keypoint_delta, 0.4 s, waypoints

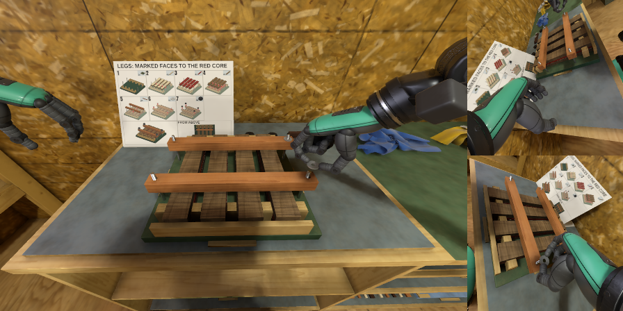R 165 221 239, -3 100 -6, -72 1 69, 9, tips 18 30 107, 18 63 108, 6 44 64, -10 42 57, -22 41 52. L -390 183 283, 0 100 0, -90 0 -44, 55, tips 15 -12 124, 21 -82 126, 4 -81 125, -13 -82 122, -28 -84 109. Base. Head 0 26. Camera 741, 0 63 78, 100 0 0

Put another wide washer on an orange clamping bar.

R503510505484498494496498481t500502498i501495498m500500501r500500500l500500500 L500500500504500502496500498t500500500i500500500m500499500r500500500l500500500
